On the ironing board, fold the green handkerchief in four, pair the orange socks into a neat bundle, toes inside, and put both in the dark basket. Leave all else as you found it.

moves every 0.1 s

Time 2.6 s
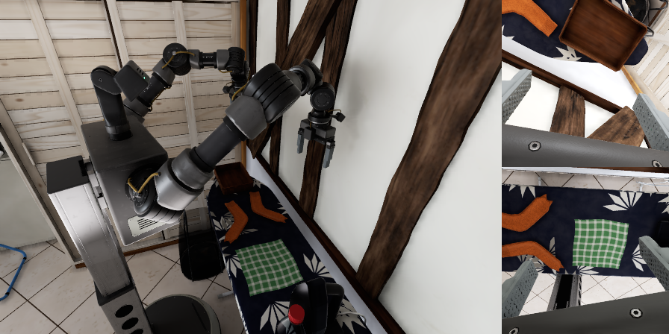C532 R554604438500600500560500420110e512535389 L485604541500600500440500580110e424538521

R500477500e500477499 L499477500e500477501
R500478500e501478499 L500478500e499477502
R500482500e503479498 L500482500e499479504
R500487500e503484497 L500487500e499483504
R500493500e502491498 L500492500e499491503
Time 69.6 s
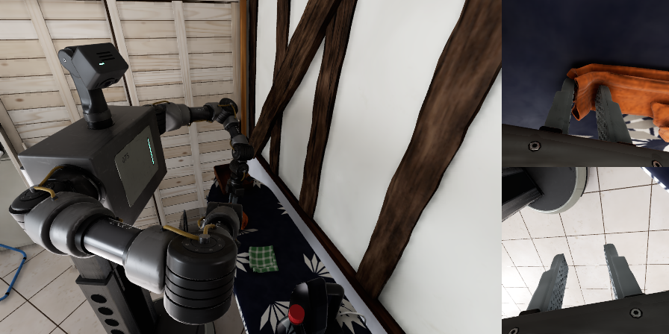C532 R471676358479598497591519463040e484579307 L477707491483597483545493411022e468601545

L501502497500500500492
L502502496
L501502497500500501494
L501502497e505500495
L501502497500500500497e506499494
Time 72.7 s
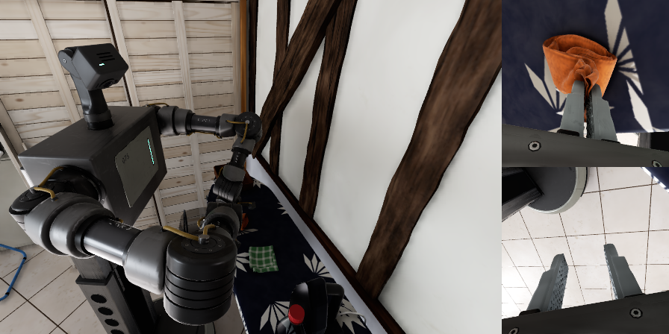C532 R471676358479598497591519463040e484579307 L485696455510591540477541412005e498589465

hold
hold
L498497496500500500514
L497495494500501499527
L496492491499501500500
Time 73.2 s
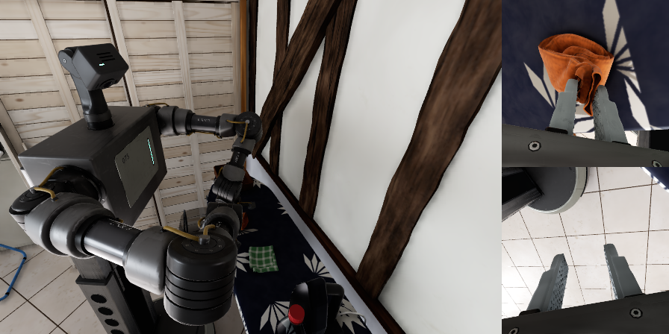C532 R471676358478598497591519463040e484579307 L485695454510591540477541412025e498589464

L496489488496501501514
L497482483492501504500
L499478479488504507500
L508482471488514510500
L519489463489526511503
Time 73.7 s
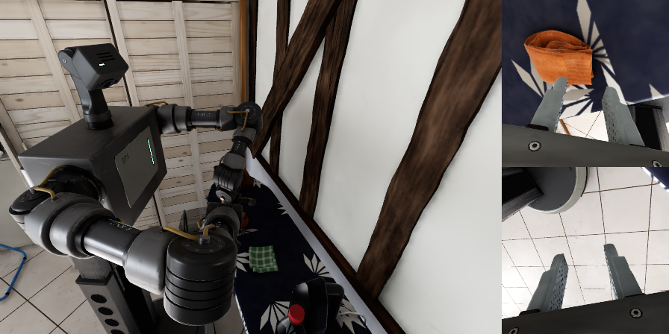C532 R471676358478598497591519463040e484579307 L485687445505596526467527409039e498581469

L529496456491537511500
L534498452491542510500e498493490
L535500451492544509500
L535500451491545507500
L535500452491545505500
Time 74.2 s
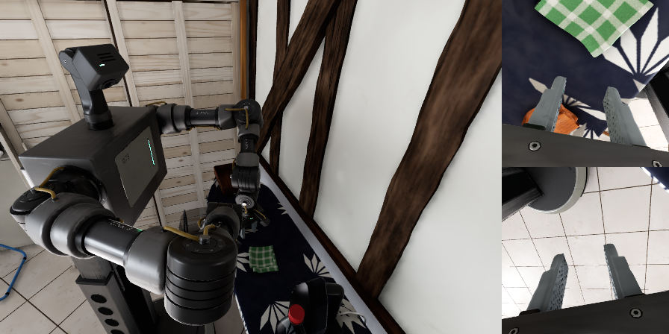C532 R471676358478598497591519463040e484579307 L501686423501600510414506449042e498578464

L533500455491542504503
L522500470493529502500
L510500486
L501500498
hold
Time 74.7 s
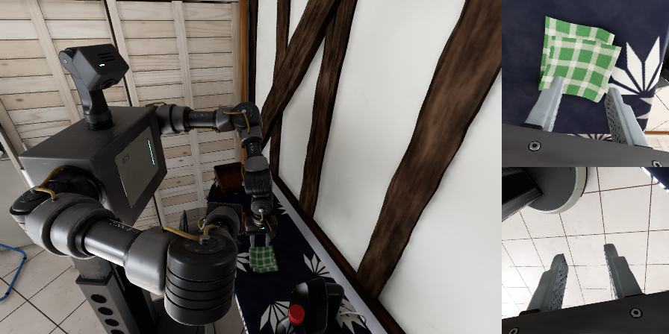C532 R471676358478598497591519463040e484579307 L510686411500600500401500486045e497579458

hold
hold
hold
L493514501501502496504
L487528503501504493507
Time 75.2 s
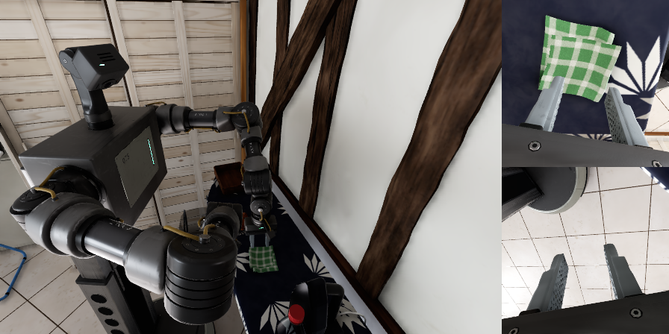C532 R471676358478598497591519463040e484579307 L510687411501600500401501487047e497579458

L483534504501505492500e502529499
L487529503500504493500e501531504
L492523502e501528505
L496519501500501498500e500524504
L499516500e499520502
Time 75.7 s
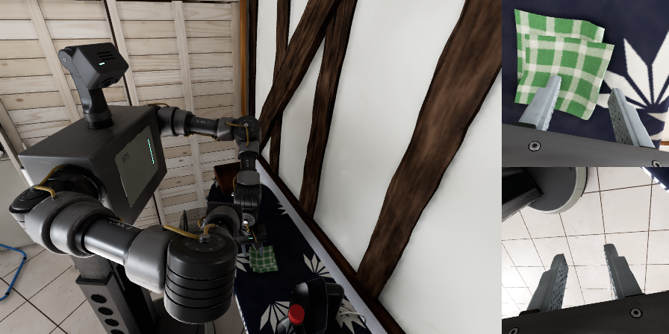C532 R471676358478598497591519463040e484579307 L504701412510599501401510492052e497592459

L500514500e499517502
L500514500e499515501
L500514500
L500509500
hold
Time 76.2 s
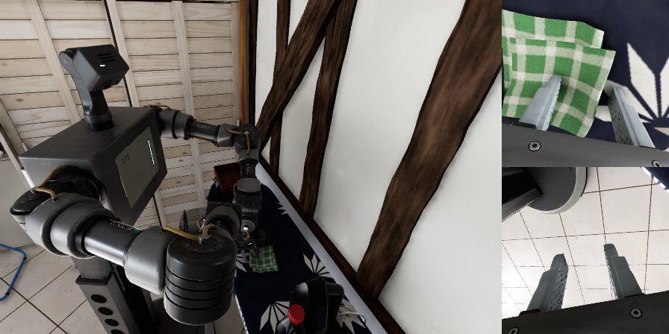C532 R471676358479598497591519463040e484579307 L504707412511599501401511492052e497599459

hold
hold
L501500500500500500492
L503500500
L505500500
L505500500500500500492
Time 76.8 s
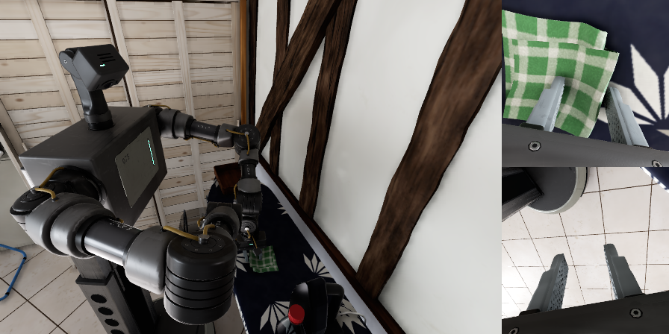C532 R471676358478598497591519463040e484579307 L505707412511599501401511492044e497599459

L505499501
L504499501500500500492
L504500501
L504500500500500500492
L504500500
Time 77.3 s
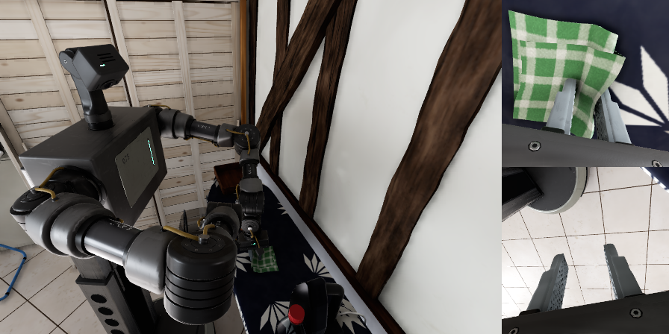C532 R471676358478598497591519463040e484579307 L507707413511599501401511492020e497599459

L505500500500500500492
L505500500
L504500500500500500495
hold
L501500501500500499497
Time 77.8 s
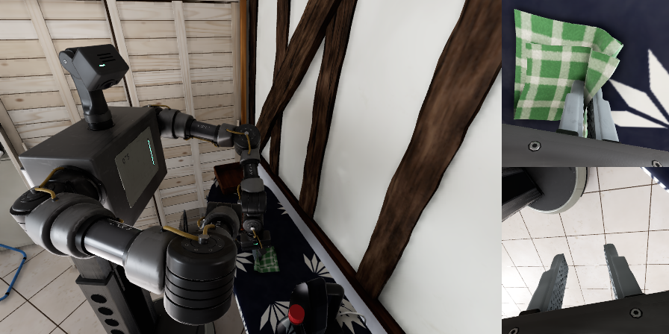C532 R471676358479598497591519463040e484579307 L509707413510599501401511492006e497599459

hold
hold
hold
L500500500500500500497
L500498500500500501500
L502486501500500506500
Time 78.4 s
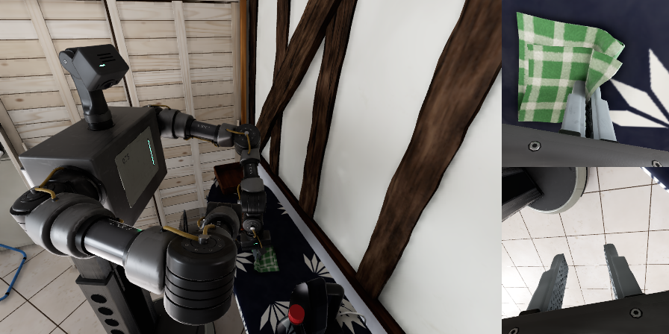C532 R471676358479598497591519463040e484579307 L509707413510599501401510492004e497599459

L505471502499500510500
L509457504499500509500
L512450508499500506500
L514445513500499503500
L513444521500497501500
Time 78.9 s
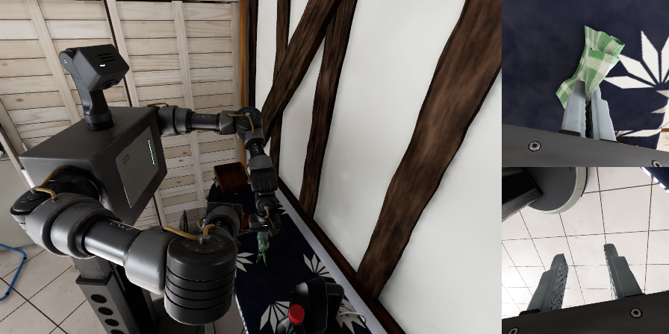C532 R471676358478598497591519463040e484579307 L515685417500600500400500491003e498585465

L504456537500490500500
L493472553500483500500
L483488565500478501500e497487564
L479495568500476501500e494494566
L477499570501475501500e490498566
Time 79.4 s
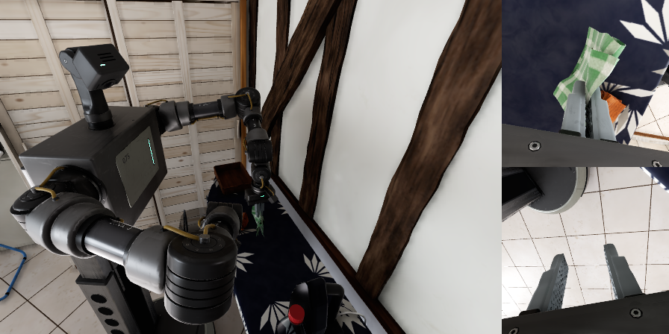C532 R471676358478598497591519463040e484579307 L509674443500600499408500461003e497574492

L477500568501475501500e485501566
L476501568501475500500e479501567
L476499567500475500500e473500568
L477499567500475500500e469500564
L477499568500475501500
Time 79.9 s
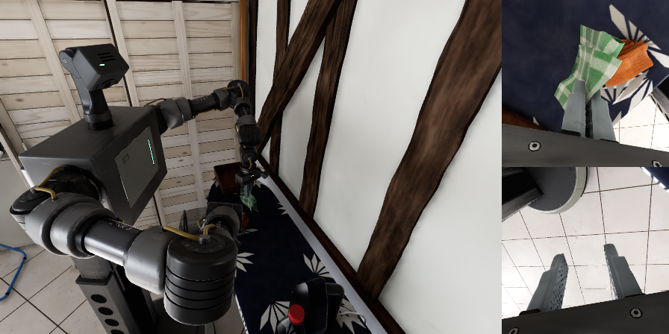C532 R471676358478598497591519463040e484579307 L496674476500600500432500427003e485575524

L477500568500475501500
L477499567500475500500
L476500568501475500500
L477499567501476500500e443505550
L477499567501476501500e439507546
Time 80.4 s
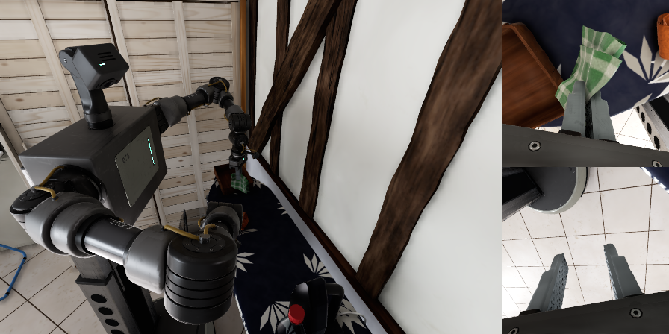C532 R471676358478598497591519463040e484579307 L484674508500600500467500406003e459577553

L477499567501475500500e435509541
L477499568501475500500
L477499568500475500500
L477499568500475500500
L477500567501475500500
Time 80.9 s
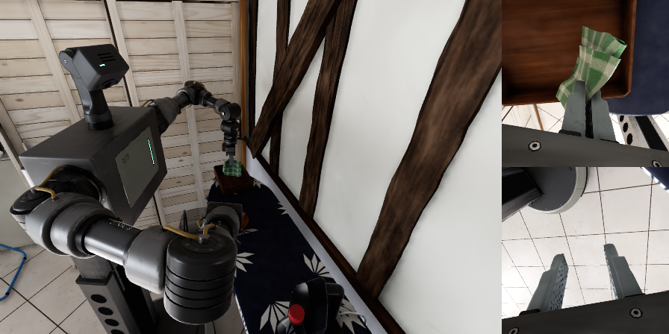C532 R471676358478598497591519463040e484579307 L472674541500600499509499400003e425585568

L478500567501475501500
L479499564501477501500e457514507
L486499543501485500500e474506504
L494499520502493500500e490499501
hold
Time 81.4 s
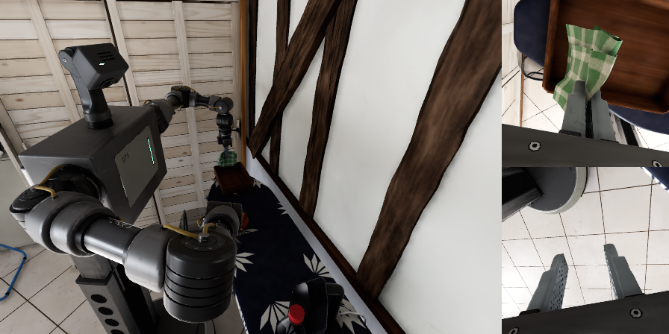C532 R471676358479598497591519463040e484579307 L464674561500600500535500406003e407591571

hold
hold
hold
hold
hold
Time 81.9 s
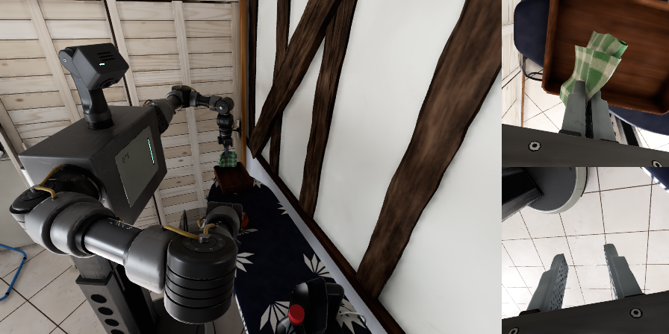C532 R471676358479598497591519463040e484579307 L464674561500600500534500406003e408591571

hold
hold
hold
hold
hold
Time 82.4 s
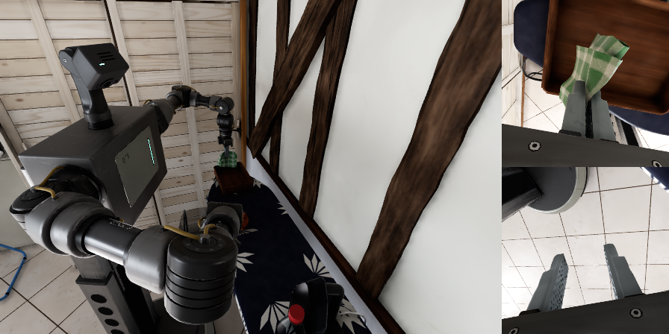C532 R471676358478598497591519463040e484579307 L465673561499600500534500406003e408591571

hold
hold
hold
hold
hold
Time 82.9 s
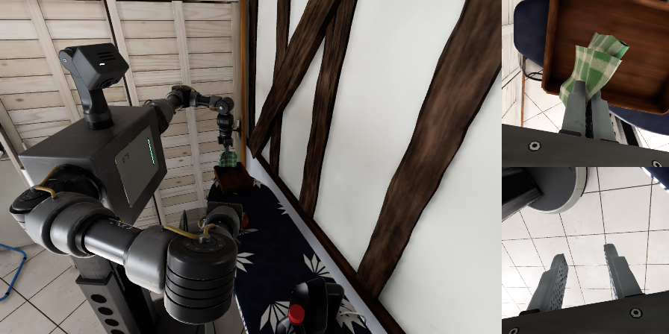C532 R471676358478598497591519463040e484579307 L465673561500600500534500406003e408591571

hold
hold
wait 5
L503516502
L506531503500499500500
L508541502
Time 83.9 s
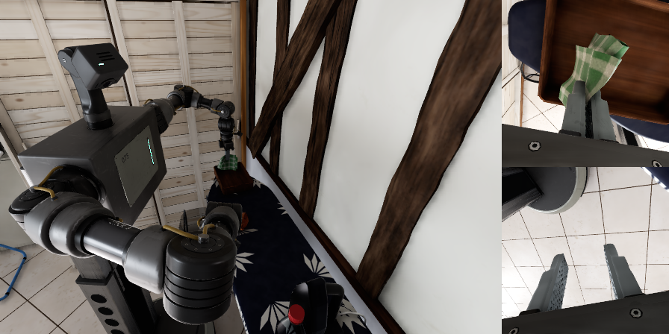C532 R471676358479598497591519463040e484579307 L466681562499600500535500406003e410590571

L510538498501499499500
L510529489504500500500
L509518479507500501500
L510511472509500502500
L509511471509500503500
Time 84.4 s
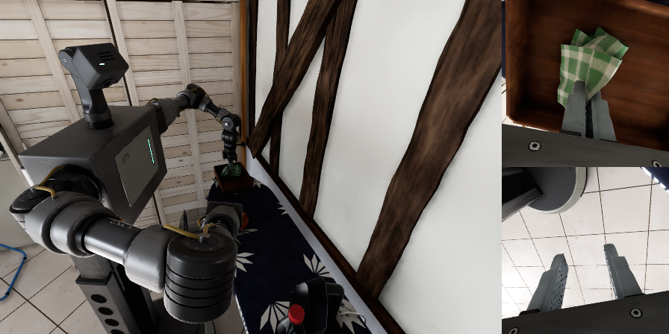C532 R471676358479598497591519463040e484579307 L471692554497600509535510407003e425590569

L510512471510500504500
L510514472511500504500
L509514474512500504500
L508514475511500504500
L507513477510500503500
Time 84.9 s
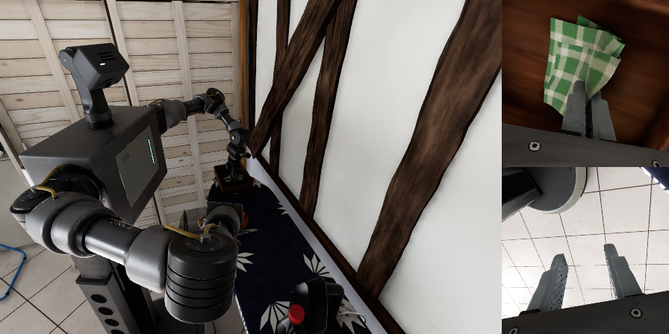C532 R471676358478598497591519463040e484579307 L476699541490596526534528410003e450592559

L507513478508500503500
L506510482505500502500
L505507486503500501500
hold
L500501497
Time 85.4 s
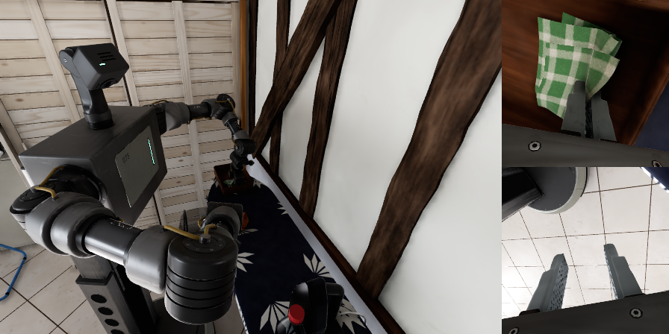C532 R471676358478598497591519463040e484579307 L478703535488594533533535412003e464597549

hold
hold
L500500500
L501498499500499500513
L501494498
L502491497499500500525
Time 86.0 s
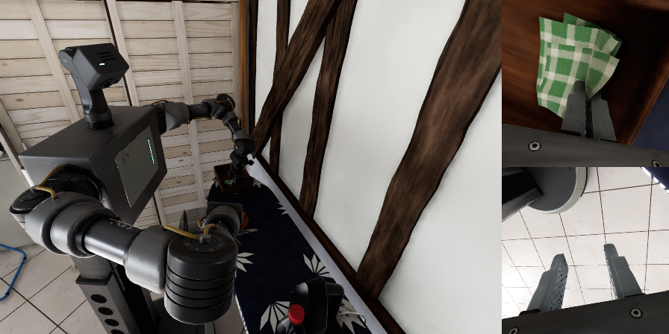C532 R471676358478598497591519463040e484579307 L479702534488594533534535413006e464596549

L501489497499500500500
L501485497496500499515
L501479498491500497500
L500473499486500496508
L499469501484500495500
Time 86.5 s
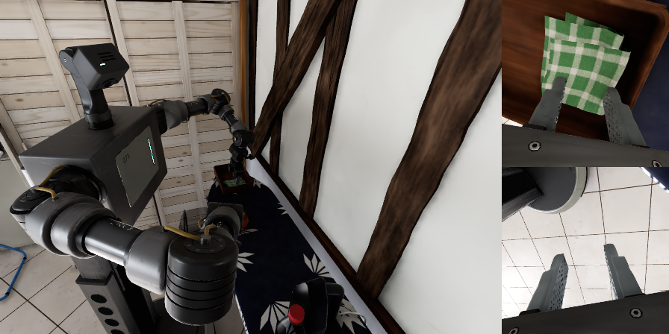C532 R471676358478598497591519463040e484579307 L479694533491597523535524409043e455591556

L499468501483500494507
L500468500483499494500
L500474499486500495500
hold
L500496500
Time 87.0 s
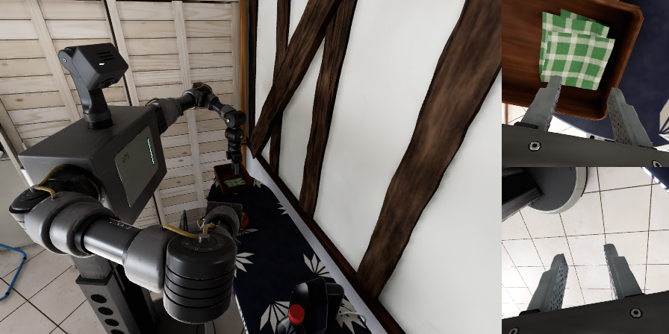C532 R471676358479598497591519463040e484579307 L479681533500600500536500407050e434587566

hold
L501500500
hold
hold
L505510508500498500492
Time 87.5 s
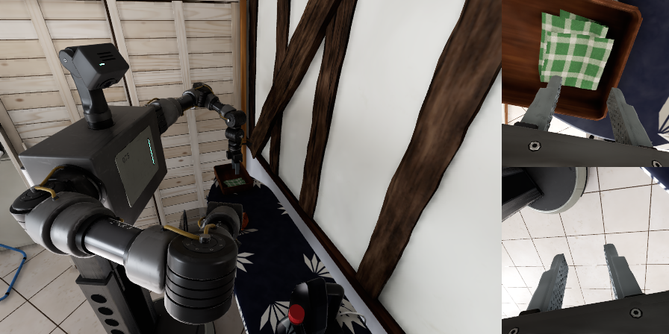C532 R471676358478598497591519463040e484579307 L479681533500600500535500407050e435587566

L511521516500497500500
L515528522500496500500
L516528522500497500492
L513531520500497500500
L510533515501498500492
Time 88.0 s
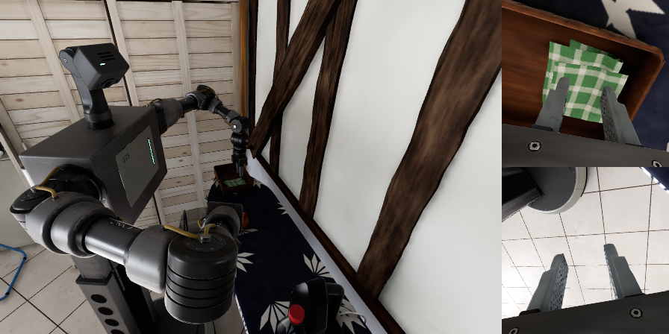C532 R471676358478598497591519463040e484579307 L485693542499600499540500408034e439591564

L505531508
L502526503500499499492
L500521501
L500516500500500499492e505504497
L500509500e506501497
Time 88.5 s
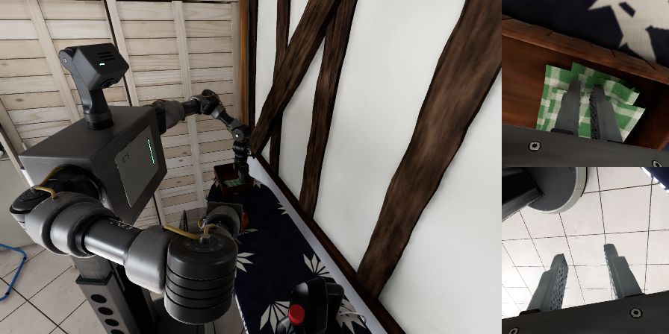C532 R471676358478598497591519463040e484579307 L486705545500600500542500409010e443595562

L499503500500500500496
hold
L500499499500500500497
L500500500
L500500500
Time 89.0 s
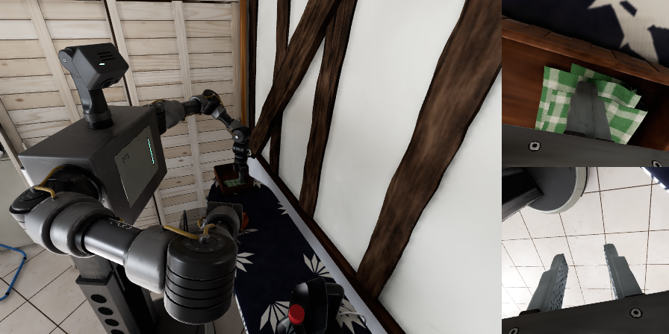C532 R471676358478598497591519463040e484579307 L486706545500600500541500409000e444595562

L500501500
L500501500
L500502500
hold
L501501498500501500500
L503501496500503500500
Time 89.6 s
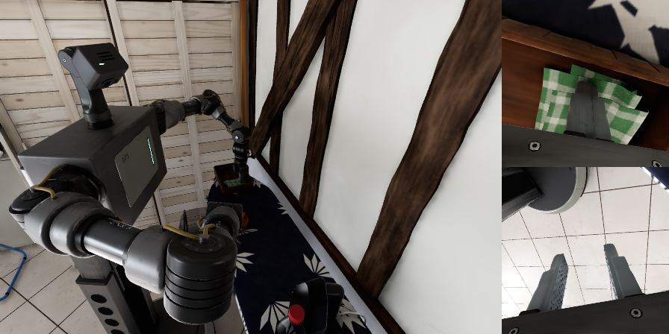C532 R471676358479598497591519463040e484579307 L486707544500600500541500409000e445595561

L505501494500505500500
L506501492500506500500
L506501491500506500500
L506501491500506500500
L505501493
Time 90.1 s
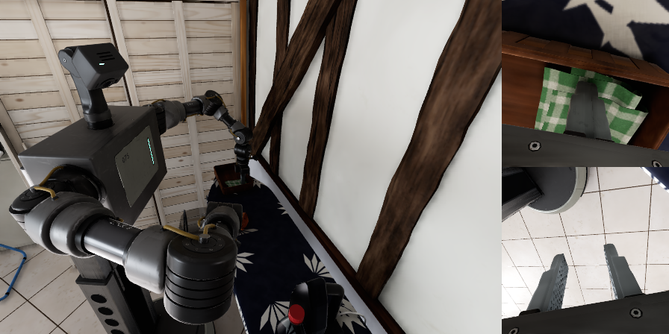C532 R471676358479598497591519463040e484579307 L489707541499600500533500406000e448596560

L504501495500503500500
hold
hold
hold
hold
L500491499
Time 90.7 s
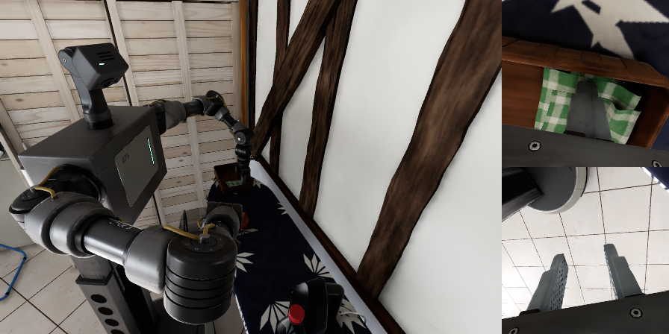C532 R471676358479598497591519463040e484579307 L490707540499600500530501405000e449596559

L500481499500500499512
L498468497
L493460493500500500528
L490451488500499501500
L490450481500496501527
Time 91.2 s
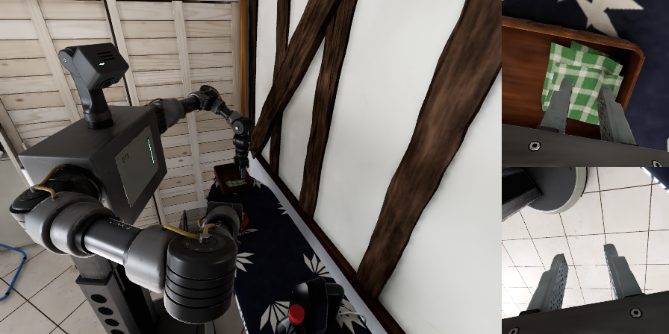C532 R471676358478598497591519463040e484579307 L487689537500600500531500405035e443590562

L492461462500487501500
Re500499500 L494478444500478502512e528490486
L497492430501471503500e547492474
L499497425501468503512
L498500423501467502500
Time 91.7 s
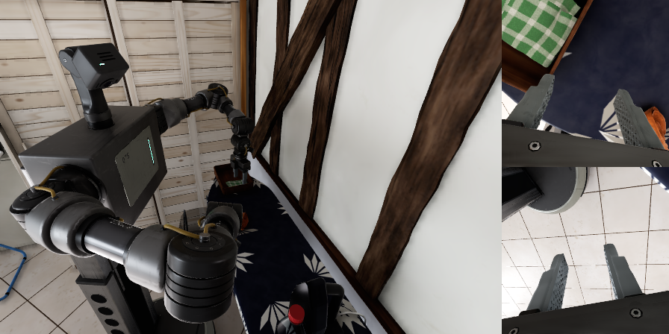C532 R471676358478598497591519463040e484579307 L487681508497600501566502425065e456585555

L497500423501467502511
Re500499500 L496500424501468502500e555502444
L497500424501467502512e552501438
L498499423502467502500e549494429
L498499428502469502500e541493431
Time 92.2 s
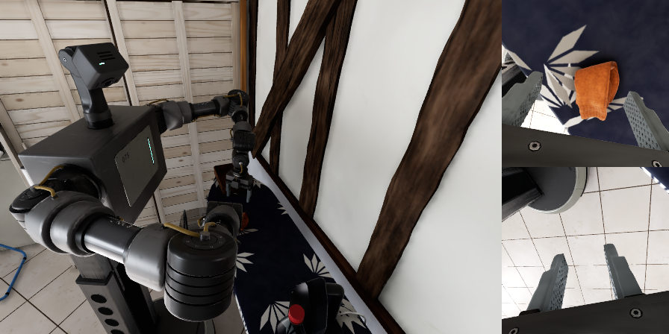C532 R471676358479598497591519463040e484579307 L486681471494600501595506470089e483586528

L499499452501479501500e524496454
L499500479e509498482
Le500501498
hold
hold
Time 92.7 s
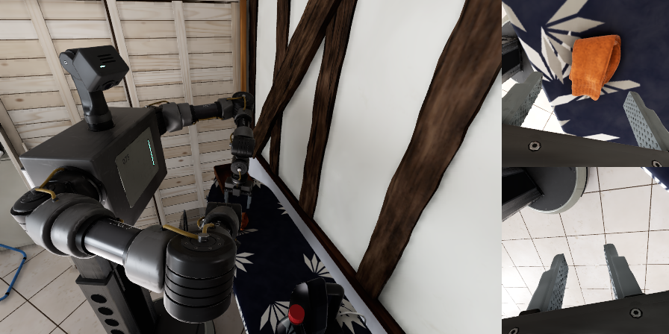C532 R471676359479598497591519463040e484579307 L486681463493600501598507483089e490585516

hold
hold
hold
L500500500
L500500500
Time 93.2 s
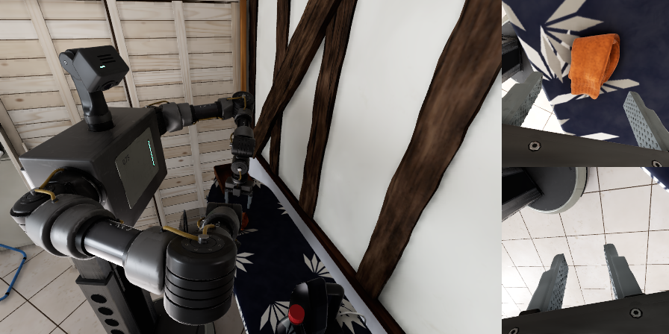C532 R471676358478598497591519463040e484579307 L486681462493600501598507483089e490585516

hold
hold
hold
L500519497500498499497
L499537495501495497496
